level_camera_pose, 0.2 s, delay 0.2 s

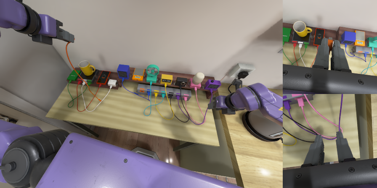R 372 495 240, 5 95 30, 99 0 -16, 28. L -281 227 404, 14 72 68, 98 -1 -19, 11. Base. Head 16 57. Camera 680, 0 84 54, 100 0 0
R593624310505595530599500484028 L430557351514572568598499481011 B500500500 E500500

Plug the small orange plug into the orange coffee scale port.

L430549351512570570599500484000
